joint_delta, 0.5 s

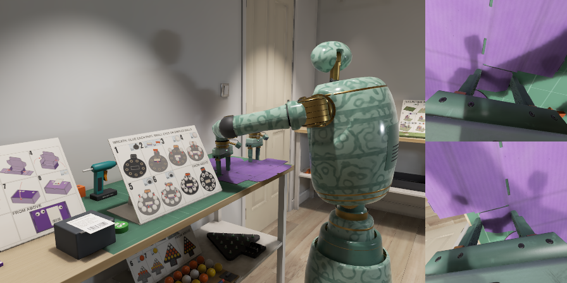R joints 98 28 -106 76 118 -83 71, 580 -163 815, -1 6 -100, 1 100 6, 64. L joints 89 24 -91 75 111 -94 80, 578 123 815, 0 -6 -100, -1 100 -6, 64. Torso joints 259. Base. Camera -358 1374 1249, 62 -77 -18, -78 -62 -1

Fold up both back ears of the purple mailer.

R521503516513532483506498 L521504513518529488513498 B500500500
